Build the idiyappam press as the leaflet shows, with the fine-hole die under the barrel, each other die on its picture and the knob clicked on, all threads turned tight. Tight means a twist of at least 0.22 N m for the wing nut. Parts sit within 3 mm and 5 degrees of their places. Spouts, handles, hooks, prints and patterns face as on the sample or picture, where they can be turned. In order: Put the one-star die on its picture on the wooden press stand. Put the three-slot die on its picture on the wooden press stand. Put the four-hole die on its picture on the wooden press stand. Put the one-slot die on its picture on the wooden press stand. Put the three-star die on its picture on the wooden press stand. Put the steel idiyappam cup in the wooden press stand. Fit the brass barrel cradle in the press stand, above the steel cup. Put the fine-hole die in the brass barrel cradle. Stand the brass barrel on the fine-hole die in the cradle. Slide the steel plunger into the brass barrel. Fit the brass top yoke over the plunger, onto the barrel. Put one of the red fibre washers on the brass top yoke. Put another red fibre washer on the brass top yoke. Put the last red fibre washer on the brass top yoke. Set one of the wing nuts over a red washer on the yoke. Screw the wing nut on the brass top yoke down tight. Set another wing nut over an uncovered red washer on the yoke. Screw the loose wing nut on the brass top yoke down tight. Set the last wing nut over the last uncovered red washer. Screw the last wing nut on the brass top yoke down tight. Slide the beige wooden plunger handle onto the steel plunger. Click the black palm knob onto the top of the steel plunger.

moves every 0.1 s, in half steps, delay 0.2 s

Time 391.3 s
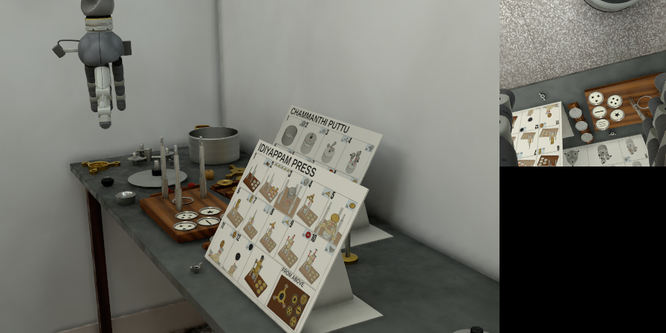C516 R419574629500600500484500599152t500408676i530590678m500590678r470590678e325484652

hold
R500496500
R500484500e500484500
R500470500e500468500
R500458500e500460500
R500450502e498460500
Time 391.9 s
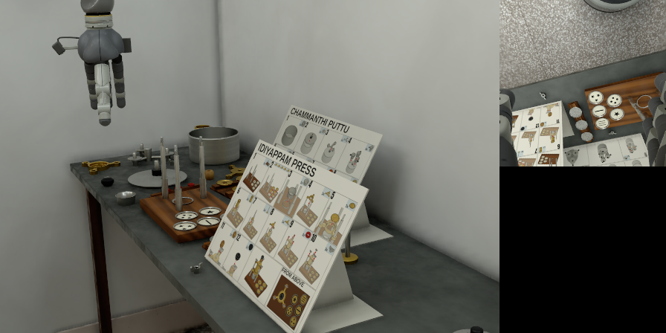C516 R419569629500600500485500599152t500408676i530590678m500590678r470590678e325481652

R500452500e498460500
R500460500e500460500
R500460500e500460500
R500460500e500460500
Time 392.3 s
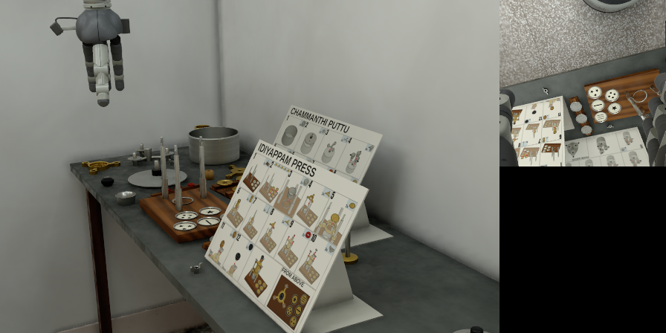C516 R419559629500600500484500599152t500408676i530590678m500590678r470590678e324472652

R500462498e500460500
R500462498e500460500
R500460500e500460500
R500460502e500460502
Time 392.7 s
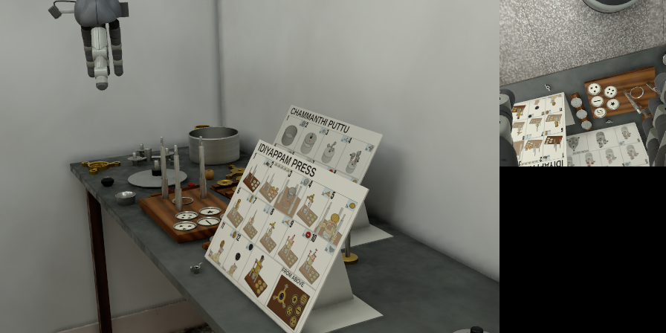C516 R419550629500600500485500599152t500408676i530590678m500590678r470590678e324463652

R500464500e500460500
R500476500e502462498
hold
hold
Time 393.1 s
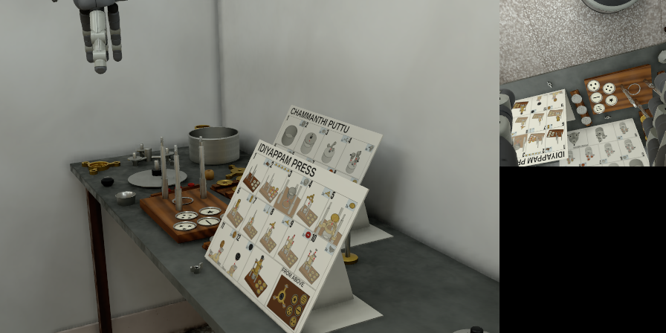C516 R419543629500600500484500599152t500408676i530590678m500590678r470590678e325454652

hold
R500496500
hold
hold
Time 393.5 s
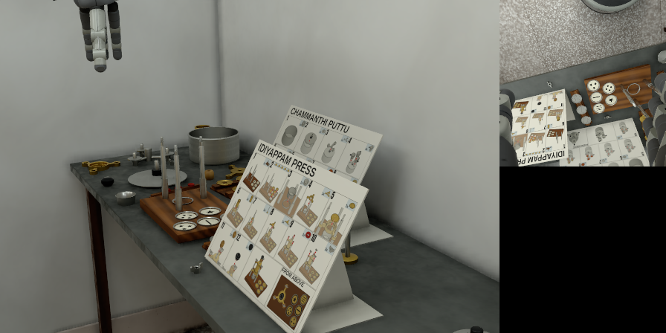C516 R419543629500600500484500599152t500408676i530590678m500590678r470590678e325454652

B505500497
B515500493
B526500487
B536499482
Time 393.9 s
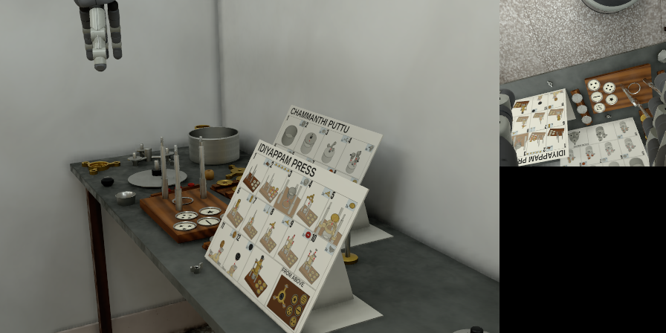C516 R422543627500600500486500599152t500408676i530590678m500590678r470590678e327454652

B545499478
R500500498 B552499476
B558499473
B563498470
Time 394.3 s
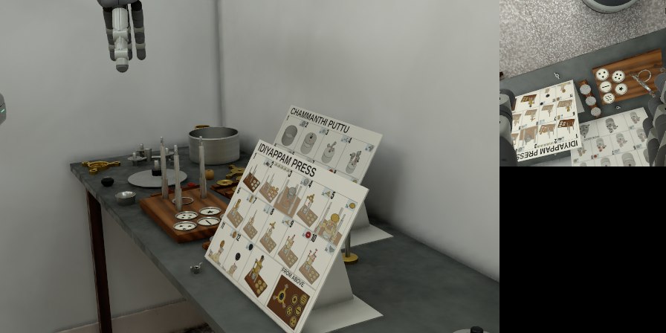C516 R437543622500600500492500600152t500408676i530590678m500590678r470590678e346454651

R502500498 B566498468
B566498469
B565498470
B563498470
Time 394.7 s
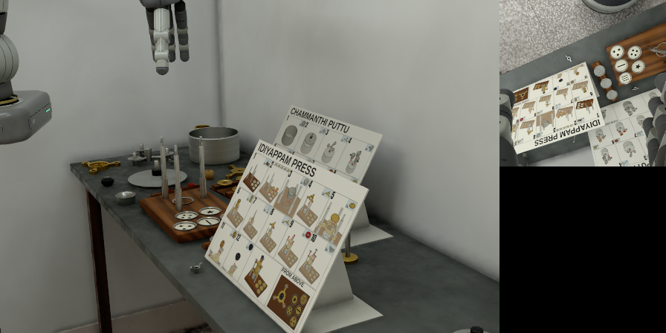C516 R465543609500600500502500600152t500408676i530590678m500590678r470590678e373454649

B559498472
B552499476
B545499480
B536499483
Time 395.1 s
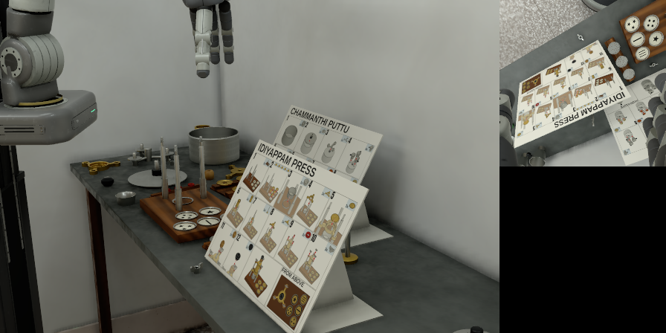C516 R486543597500600500510500599152t500408676i530590678m500590678r470590678e398454644

R498498502 B526499487
B516500493
hold
B501500502
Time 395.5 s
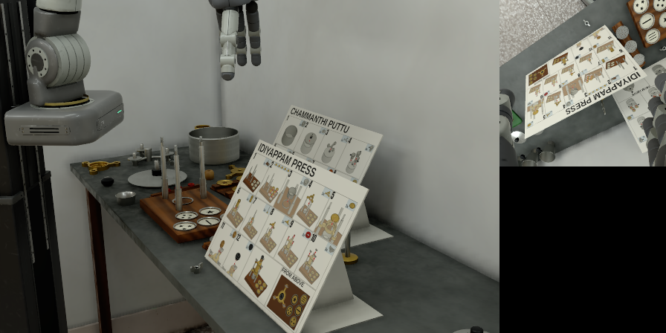C516 R494543592500600500514500599152t500408676i530590678m500590678r470590678e410454641

B499500507
B499500512
B500500518
B500500523
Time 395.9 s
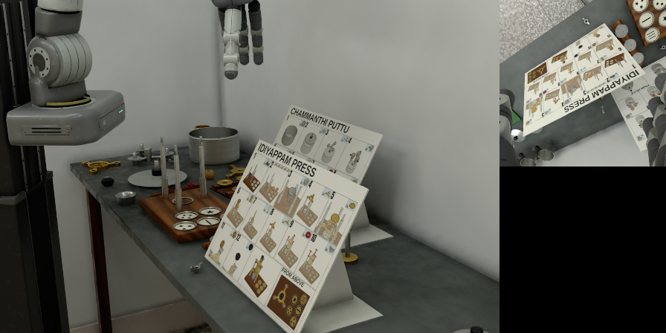C516 R494543594500600500512500599152t500408676i530590678m500590678r470590678e410454642

B500500528
B499500532
B499500537
R500500502 B499500541
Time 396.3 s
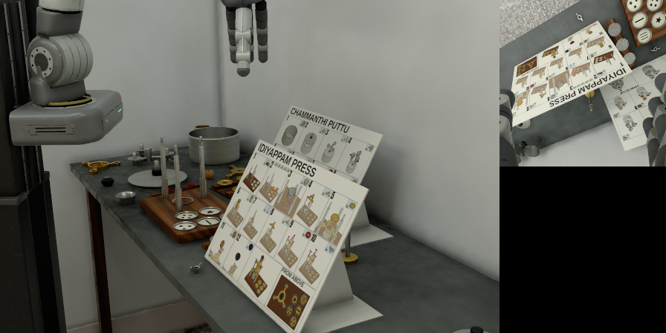C516 R500543606500600500502500600152t500408676i530590678m500590678r470590678e411454645

B499500546
B499500550
B499500554
B499500558
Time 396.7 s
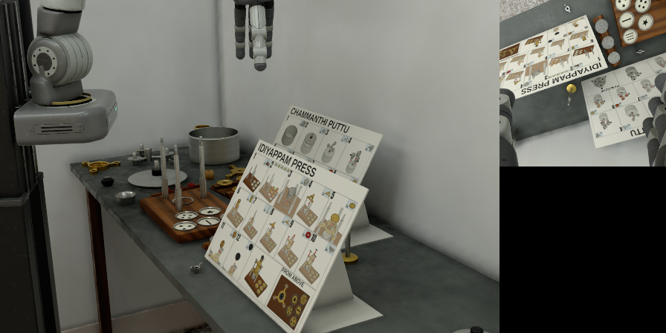C516 R505543625500600500488500599152t500408676i530590678m500590678r470590678e412454650

B499500562
B499500565
R499500502 B499500568
B499500571
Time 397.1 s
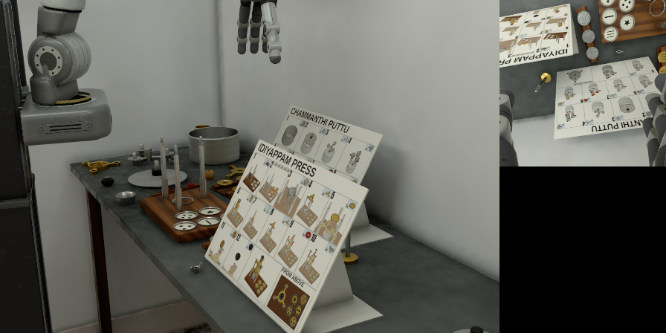C516 R508543648500600500471500596152t500408676i530590678m500590678r470590678e412454658

B499500574
B499500576
B499499578
B498499581
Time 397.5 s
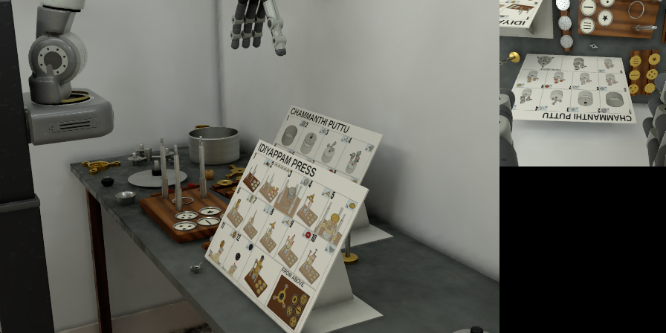C516 R505543683500600500448500585152t500408676i530590678m500590678r470590678e410454666

B498500582
B499500583
B499499584
B498499585
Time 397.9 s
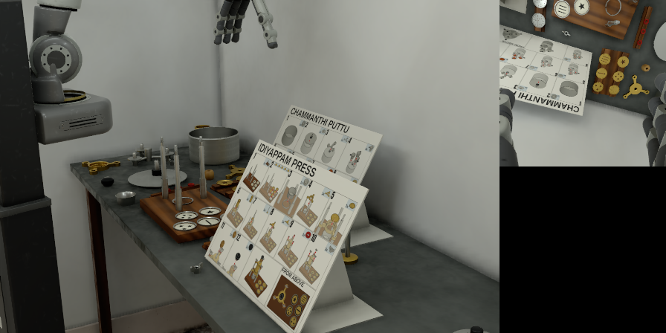C516 R494543715500600500428500569152t500408676i530590678m500590678r470590678e406454675

B498499585
B499499586
B499499585
R501500502 B499499585
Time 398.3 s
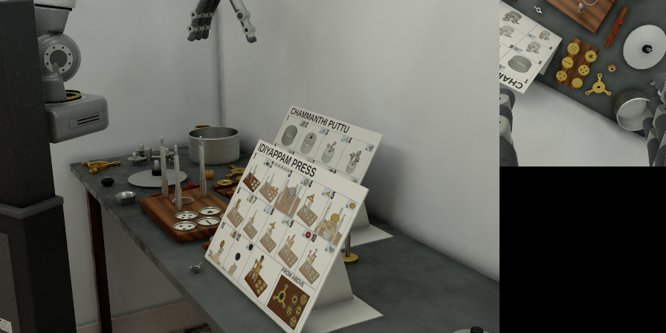C516 R474543744500600500412500548152t500408676i530590678m500590678r470590678e399454683

B499499584
B499499583
B499499582
B499499580
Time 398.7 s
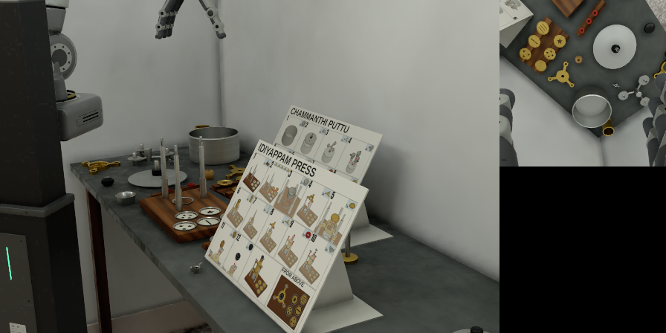C516 R447543767500600500403500524152t500408676i530590678m500590678r470590678e391454689

B499499578
B499499575
B499499572
B499499570
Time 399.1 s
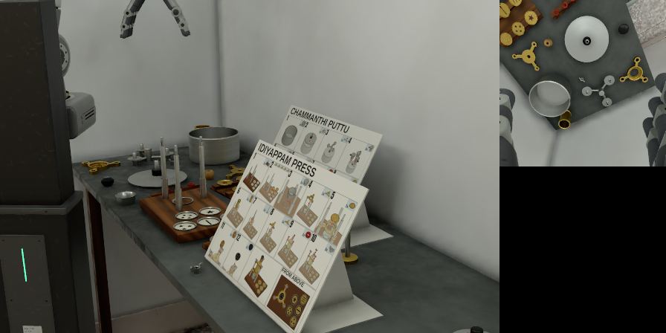C516 R418543781500600500400500501152t500408676i530590678m500590678r470590678e382454692

B499499567
B500499564
B500499560
R502500500 B499499557
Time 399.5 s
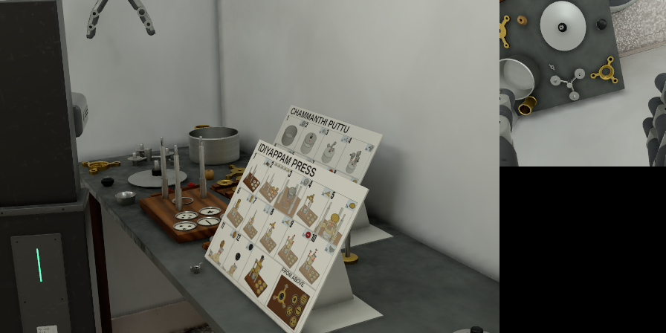C516 R395543787500600500401500483152t500408676i530590678m500590678r470590678e374454693

B499499553
B500499548
B500499544
B500499541
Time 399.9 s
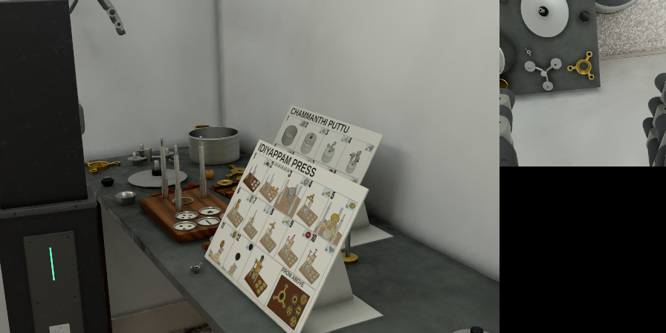C516 R373543789500600500406500467152t500408676i530590678m500590678r470590678e367454692

R501500498 B500499536
B500499531
R502500501 B500499526
B500499521
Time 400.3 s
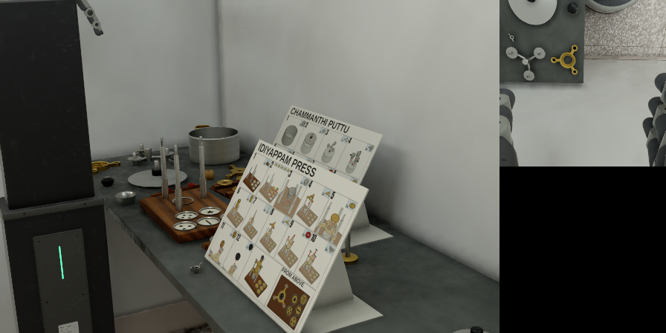C516 R356543788500600500410500456152t500408676i530590678m500590678r470590678e363454691

B500499516
R503500499 B500499511
B501499506
hold
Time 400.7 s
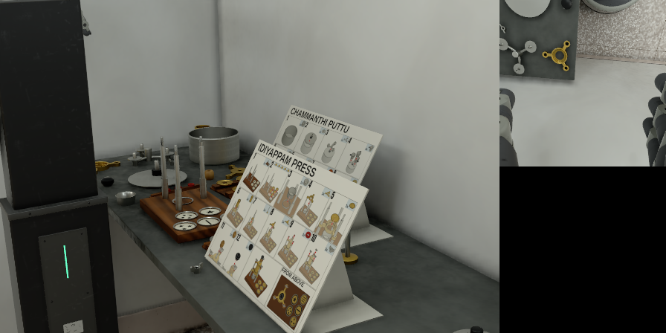C516 R351543787500600500412500452152t500408676i530590678m500590678r470590678e361454691

hold
hold
hold
hold
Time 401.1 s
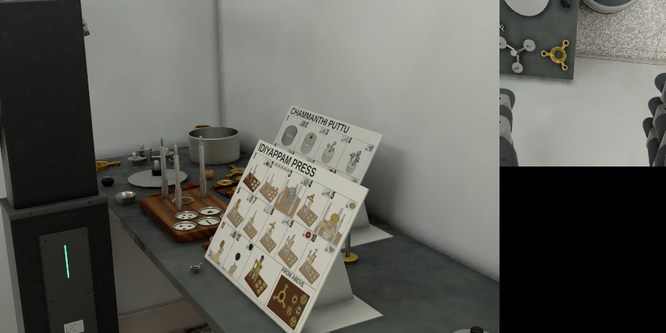C516 R350543787500600500413500451152t500408676i530590678m500590678r470590678e361454691

B500500500 E499500
E487500
E463500
E432499
E401499
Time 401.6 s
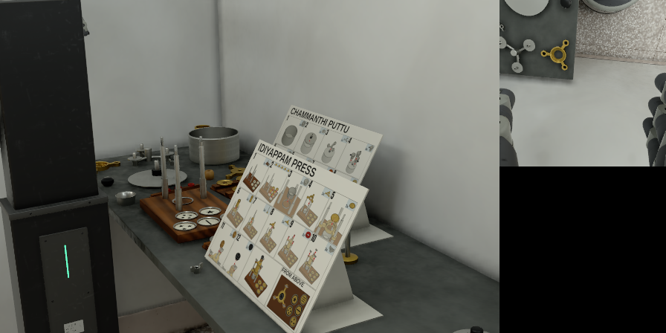C516 R350543787500600500413500451152t500408676i530590678m500590678r470590678e361454691

E374498
E356498
E347498
E348498
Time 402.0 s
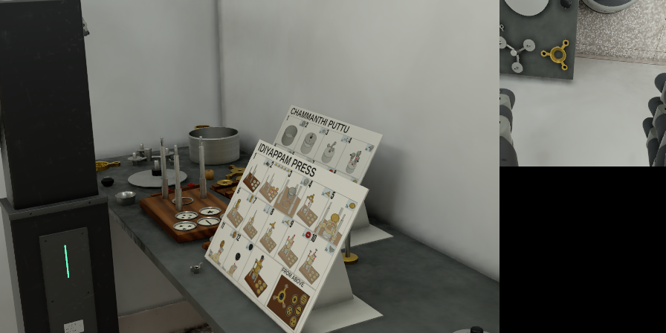C516 R350543787500600500413500451152t500408676i530590678m500590678r470590678e361454691

E359499
E381499
E410499
E444499
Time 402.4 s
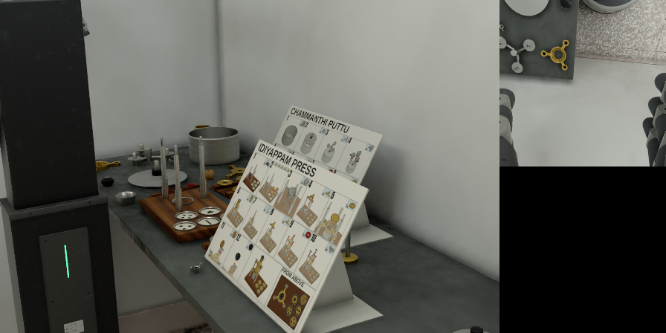C516 R350543787500600500413500451152t500408676i530590678m500590678r470590678e361454691

hold
hold
hold
hold
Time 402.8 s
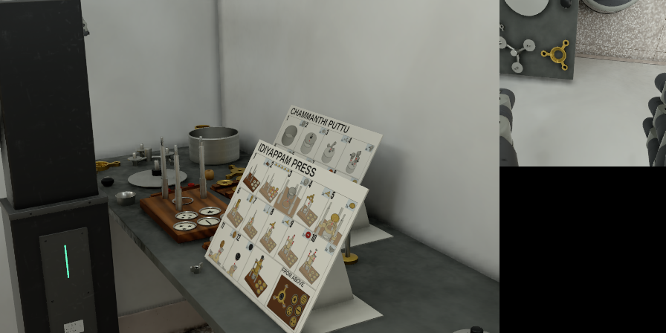C516 R350543787500600500413500451152t500408676i530590678m500590678r470590678e361454691

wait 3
Ri500504498r500504498
Ri500515493r500515493
Ri500524487r500524487
Ri500528483r500528483
Ri500521485r500521485
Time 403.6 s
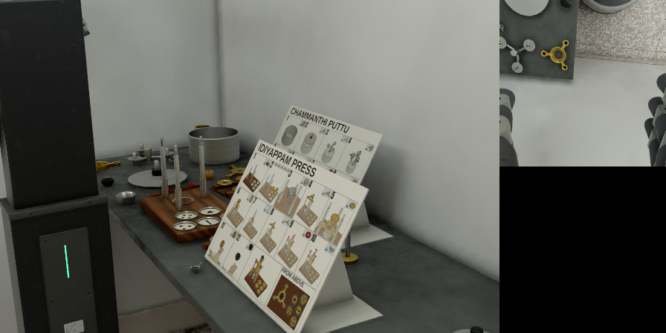C516 R350543787500600500413500451152t500408676i530599674m500590678r470599674e361454691

hold
hold
Ri500502498r500502498
Rt500503500m500498500
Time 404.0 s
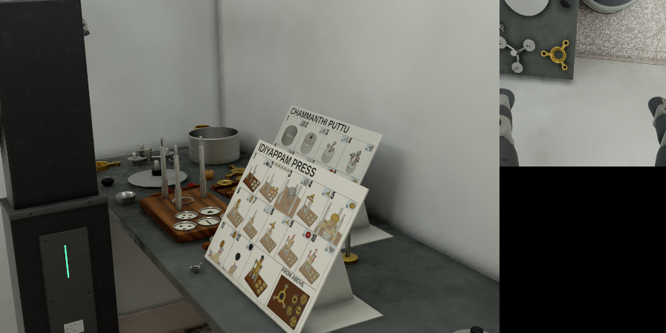C516 R350543787500600500413500451152t500407676i530623658m500590678r470623658e361454691

R500514500t500511500m500489500
R501532499t500512500m500488500
R504554498t500511499m500489499
R508570497500502500500t500508499m500490499
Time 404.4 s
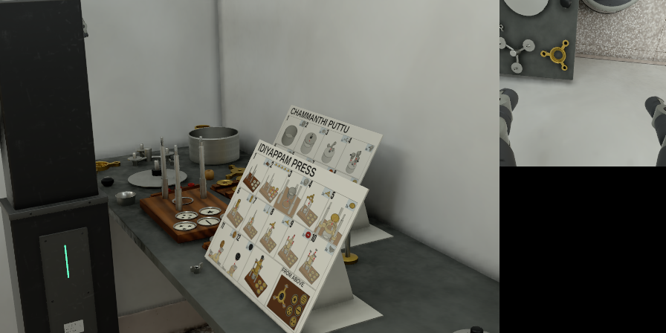C516 R350548787500600500413500452137t500418676i530624657m500579679r470624657e361454692

R515582495500504500500t500507500m500489500
R527586492500504500500t500506500m500488500
R539580487501508501500t500507500m500488500
R550568484501510501500t500507500m500488500
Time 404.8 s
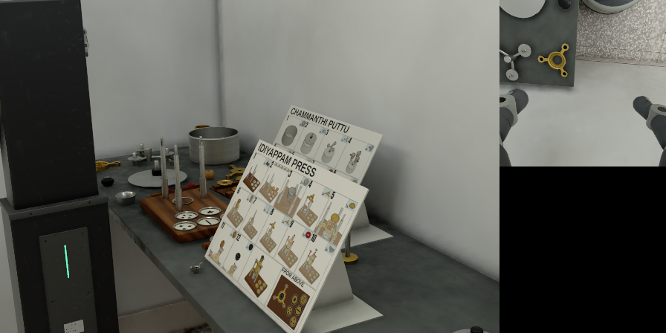C516 R354564786500600499411500454119t500425676i530624657m500568678r470624657e361455696

R564558478501512499500t500508500m500488500
R575552474501514499500t500508499m500488500
R580548473500516500500t500509499m500488497
R582546473500516500500t500509500m500488492
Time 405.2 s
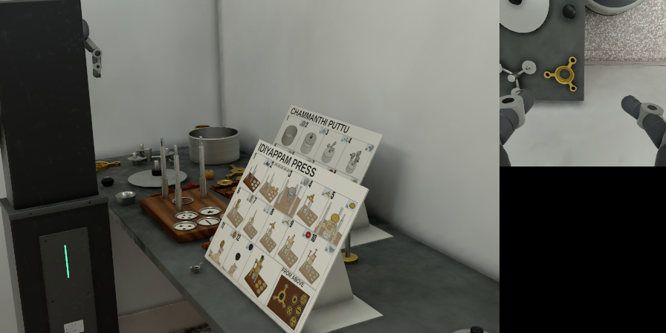C516 R367578782500600500408500462096t500433676i530624657m500553678r470624657e364456698

R581546474500516500500t500509500m500490490
R580544473500516500500t500510500
R580546473500516500500t500510500m500496493
R582546473501516499500t500510497m500497495
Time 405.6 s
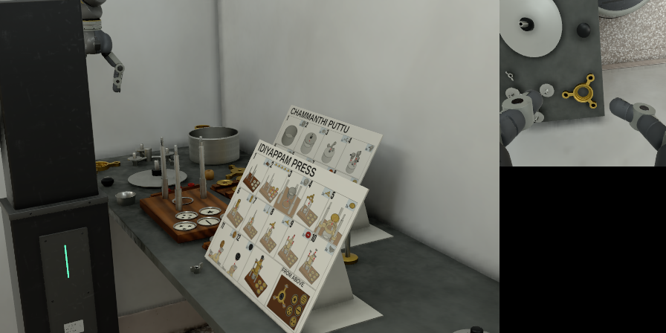C516 R385588776500600500403499474073t500443676i530624657m500539668r470624657e368457701

R582546473501516499500t500512490m500498496
R581546471500516500500t500512486
R580546473500516500500t500511495i500499501m500493498r500499501
R580546473500516500500t500498502i500501500m500501500r500501500
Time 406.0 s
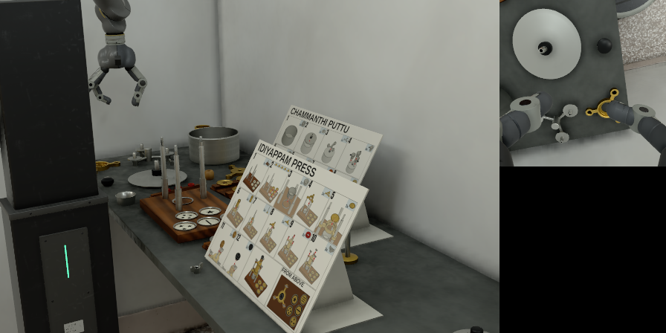C516 R405600769499600500401499488053t500459666i530624657m500536663r470624657e374460706

R581546474501516499500t500499499m500501500
R581546474500516497500t500503496i500499501m500498499r500499501
R581546471499516499500t500511496i500495504m500485495r500495504
R582546473500516500500t500500498i500500499m500502500r500500499
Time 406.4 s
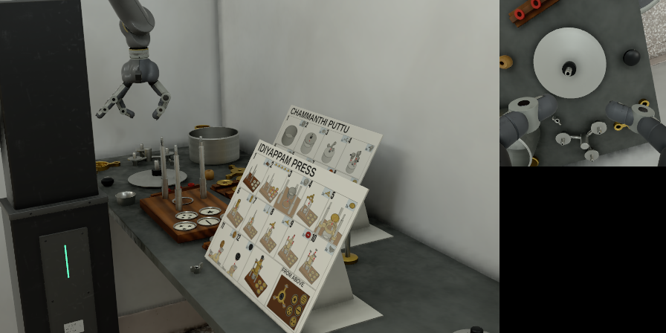C516 R421609764500600500400500498051t500461665i530624657m500535663r470624657e383465712

R582546473501516499500t500497499i500504497m500505500r500504497
R580546473501516499500t500495498i500505496m500510503r500505496
R580546473501514499500i500505496r500505496
R581546474501516499500t500499499m500502501
